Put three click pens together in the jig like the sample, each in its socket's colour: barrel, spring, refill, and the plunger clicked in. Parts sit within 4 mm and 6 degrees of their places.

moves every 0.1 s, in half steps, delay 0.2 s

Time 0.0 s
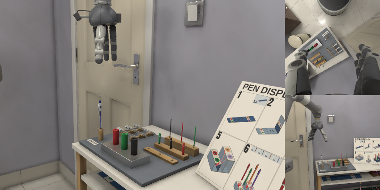C511 R465512484500600500501500600152t500408676i530590678m500590678r470590678e372410480

hold
Ri500503499r500503499
Ri500513494r500513494
Ri500520490r500520490
Ri500528483r500528483
Ri500522485r500522485
Ri500512491r500512491
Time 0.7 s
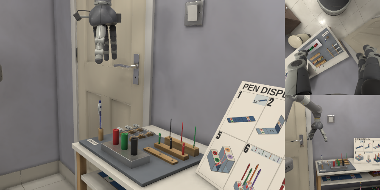C511 R465512484500600500501500600152t500408676i530610668m500590678r470610668e372410480

Ri500506495r500506495
Ri500503497r500503497
Rt500501500m500499500
R500502500500504500500t500509500i500502498m500491500r500502498
R498504501499508498500t500512500m500488500
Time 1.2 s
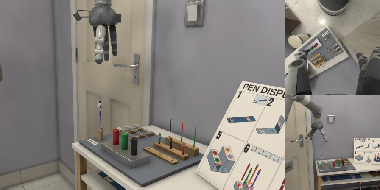C511 R465512484500600500501500600152t500408676i530622660m500590678r470622660e372410480

R497510499500516496500t500511499m500489499
R497514499502526495500t500509499m500490499
R495520498502532495500t500508500m500489500
R495522498499536494500t500507500m500488500
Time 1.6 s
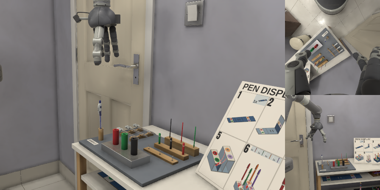C511 R464514484502600500513499599131t500421676i530622660m500575678r470622660e370410480

R496520500501536493500t500507500m500488500
R495520502501536493500t500507500m500488500
R495522498501536493500t500507500m500488500
R496522500500536491500t500508500m500488500
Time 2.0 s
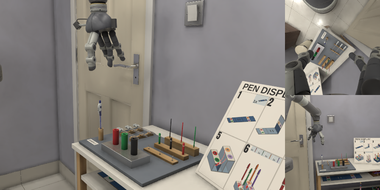C511 R463518483507600499540498592109t500429676i530622660m500561678r470622660e369409481

R496522500500536491500t500509500m500488500
R494522501501536493500t500509500m500488500
R494520501499534494500t500510499m500488500
R496518500499532494500t500510499m500488500
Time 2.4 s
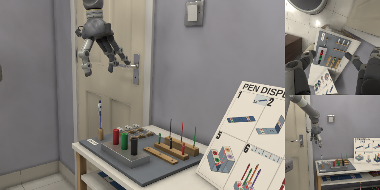C511 R463524483512599497564494577086t500437676i530622660m500547678r470622660e367408483

R496514502500524496500t500510500m500488500
R500508500501516497500t500509500m500488500
R500504500t500512500m500488500
Rt500512500m500488500
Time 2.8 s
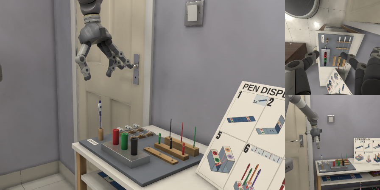C511 R462527483515599495577492563061t500448676i530622660m500532678r470622660e367408485

R498500501500500500500t500512500m500494500
Rt500512500m500495500
Rt500512500m500496500
Rt500512500
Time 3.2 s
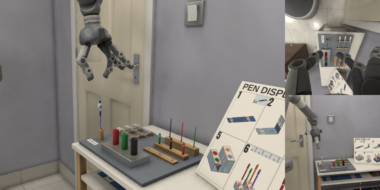C511 R462527483515599495578491563037t500461676i530622660m500522678r470622660e367408485

Rt500512500 B507500500
Rt500501499m500497499 B521500500
Rt500508497i500501499m500486495r500501499 B537500500
Rt500505500i500503497m500501500r500503497 B546500500
